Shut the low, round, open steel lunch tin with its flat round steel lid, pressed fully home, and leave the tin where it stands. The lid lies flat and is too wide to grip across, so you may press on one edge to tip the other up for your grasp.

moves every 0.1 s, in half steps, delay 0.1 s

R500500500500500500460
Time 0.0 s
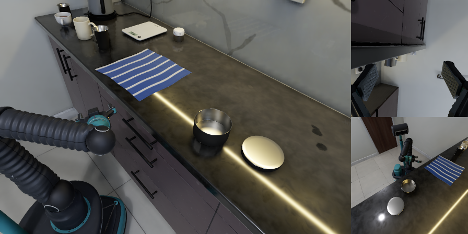C545 R437636396464535587410512458096e362616357

R508484498499504494460
R524458493496510486460
R541436487494518478500
R557424482491522475460
R568422477490524473460
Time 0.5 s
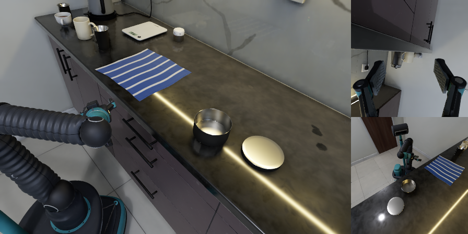C545 R444626394476541588409521465066e363616358

R580426474489524471460
R590436471489524471464
R596444469489524474500
R600452469489522474500
R605460468487522475500
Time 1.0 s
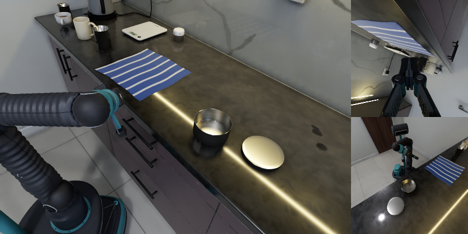C545 R466608387506553585411541481000e374613358

R607468467488522477500
R608474466486522478500
R610480465486522478500
R612486464485522479500
R612490464485520479500
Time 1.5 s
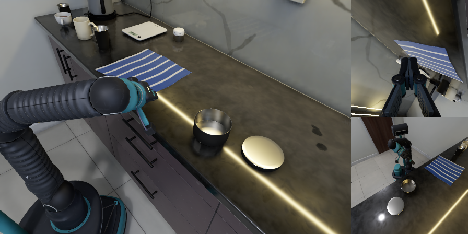C545 R494601378532559574418557491000e390611354

R612496464484520482500
R612500464484520482500
R612504464482520483500
R612508464482520483500
R611512467481520484500
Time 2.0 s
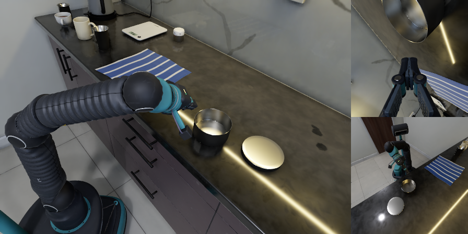C545 R523600369553563557427568494000e409612350

R610516465481520484500
R610520465480520487500
R609524463480520487500
R610526465478520488500
R606528466478520490500
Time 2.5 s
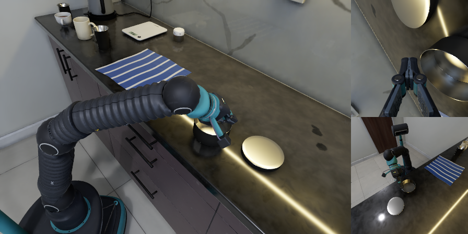C545 R552604360569563536434575493000e428616349

R604532467479520492500
R590530471481516493500
R572528477484512493500
R545518486488510496500
R520508495
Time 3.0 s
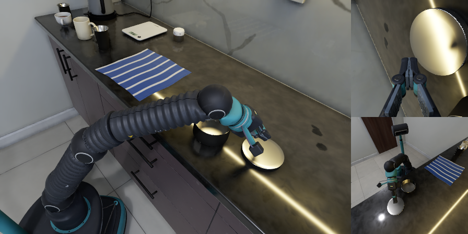C545 R575612352576563515438577489000e448625349

hold
hold
hold
R500524496500498507500
R501546490498496513500
R504556491498494513500
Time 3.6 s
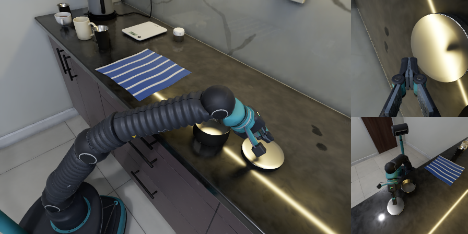C545 R576614352575564513437577489000e450626349

R501546494497494511500
R500532496498498508500
R498520497
R482510485
R466510472
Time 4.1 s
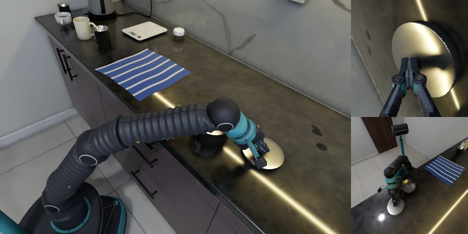C545 R576624350570570514431571486000e450626349

R444508455
R430508444
R421508436
R421508436
R422508438
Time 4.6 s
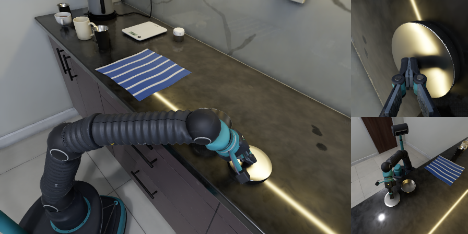C545 R562624339570570515432572486000e433618346

R427508442
R443508453
R458508467
R477508481
hold
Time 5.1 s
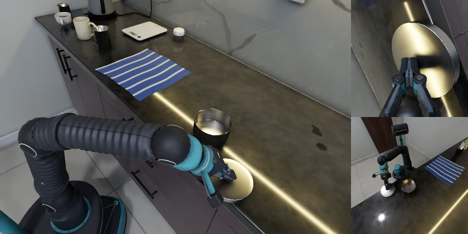C545 R546624326570570515432572486000e418614346

hold
R495490496504498491500
R487472494505496478532
R450464488507496470500
R419476482506496468500
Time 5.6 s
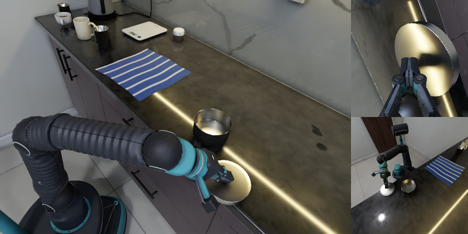C545 R544621324575564517437577486000e414613346

R414494478506498468500
R436516483507498470500
R464542491507496470500
R486556497506496471500
R503546501503498482500
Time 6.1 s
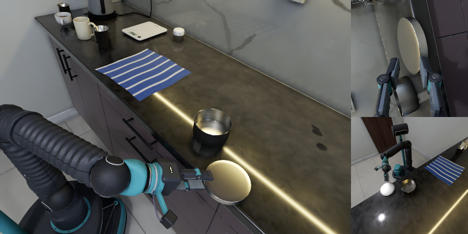C545 R527622320589539523463592491032e392611355

R511524503
R518510506
R519504505
R512500504
hold
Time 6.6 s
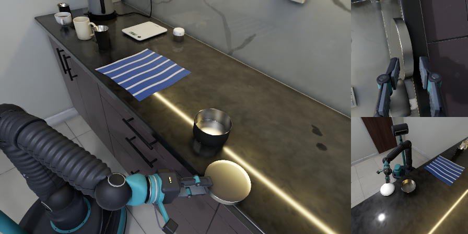C545 R529629321592531525470595492032e392611355

hold
R500500500502500499468
hold
hold
hold
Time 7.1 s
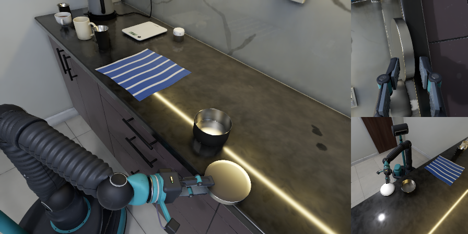C545 R530629321592530525471595492032e392611354

hold
hold
hold
hold
R500482500
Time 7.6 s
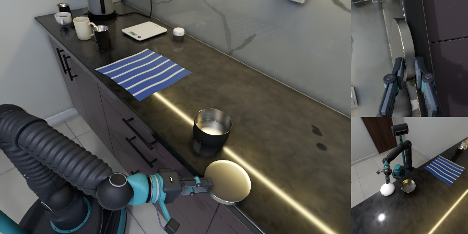C545 R530629321592530525471595492017e392611355

R499460503
R498436513500500500500
R498422527501500497500
R494418548
R493426568501498497500
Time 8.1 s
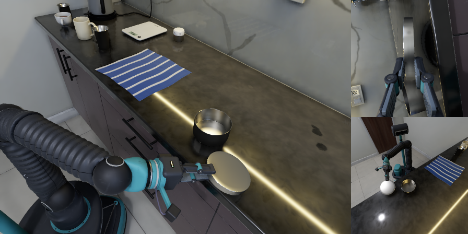C545 R529614325592530525471596493014e392611355

R489442585501498494500
R489458596
R487476602501500494500
R487488602
R489500596502498496500
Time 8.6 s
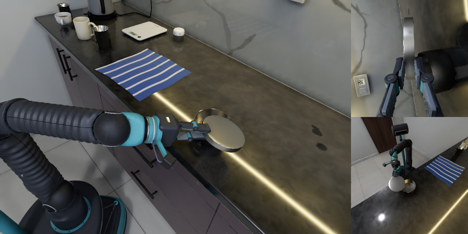C545 R526603349593526525475597493014e383612356

R490504586
R491508566501498497500
R493506546
R497504525
R499500510
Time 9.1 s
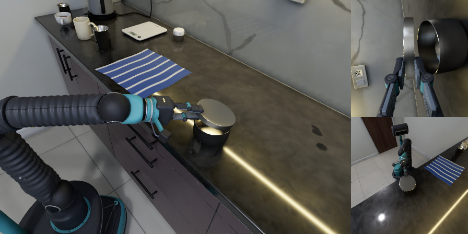C545 R524604367594524526477597494014e376613353

hold
hold
hold
R507516500501500497500
R513532502501500494500
R510534501
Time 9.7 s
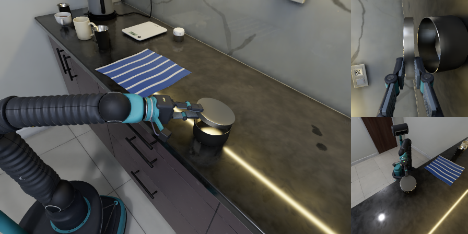C545 R524605367594523526477597494014e376613353

R500522500
R494512499
R494508499500500500510
R496502498500500500507
R499500498
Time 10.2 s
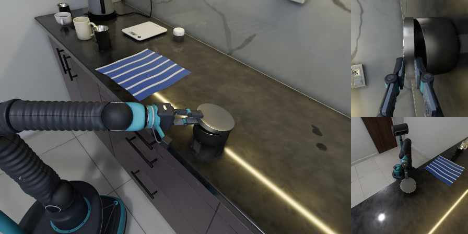C545 R525611367594522526479598494014e375613353

hold
hold
hold
R486500497498500504500
R474498492498500508500
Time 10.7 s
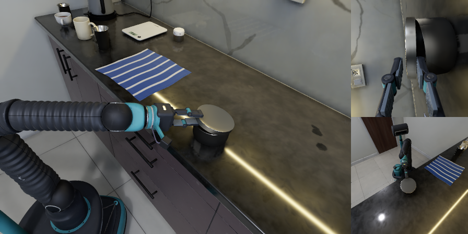C545 R525611367594522526479598494021e375613353

R475486494497500511500
R490476499497500514478
R516466507495500522500
R542464512492500529500
R567482513492500533500
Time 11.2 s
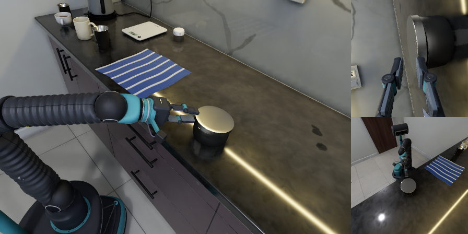C545 R522606367591533526468594491017e376613353

R574504518492500533500
R569526516491500531500
R553534514492500526500
R529526508496500517500
R509510504
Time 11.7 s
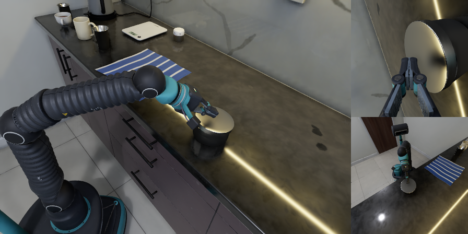C545 R538608371577560521443580484000e405611353

hold
hold
R493510497
R487520494
R491530496
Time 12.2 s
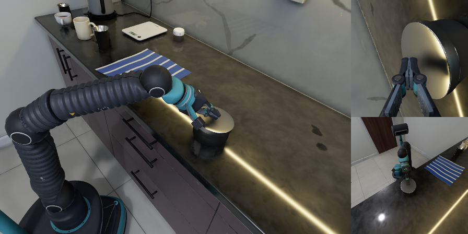C545 R539610371576562521440579484000e406612353

R499538498
R503526501
R506524501
R506524501
hold
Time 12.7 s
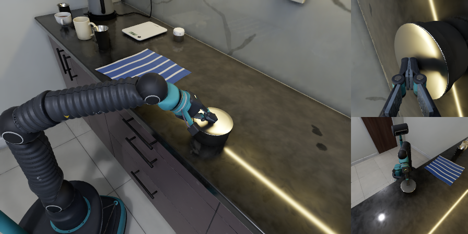C545 R538613370577560521442580484000e402611353

hold
R500500500502500492528
R489480497505500478500
R466472490509500469500
R442474486510500466500
R431480484510500466500
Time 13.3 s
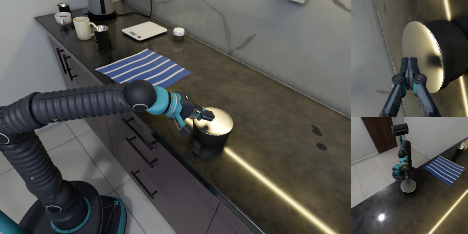C545 R533610369586545524457589488000e394611353

R433486483507500470500
R449508487505500481500
R471532492
R493548497
R504546500
